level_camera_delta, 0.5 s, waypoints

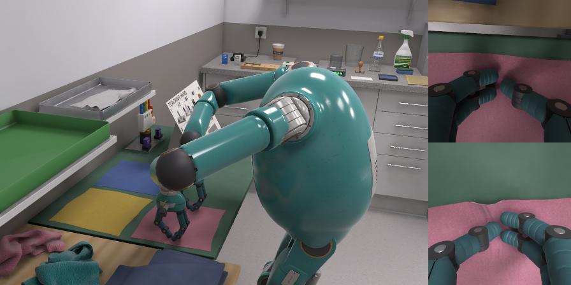R -54 761 1365, 1 100 0, 96 -1 -28, 0, tips 0 -7 142, 12 9 144, -12 8 144. L -103 761 1184, 3 100 0, -96 3 27, 2, tips 0 9 142, 12 -9 144, -12 -11 144. Base. Camera 776, 1 36 93, 100 -3 0

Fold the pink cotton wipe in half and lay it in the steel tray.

R500500500500500500502t500497501i500500501m500502501 L500500500500500500522t500513505i500489504m500492503 B500500500
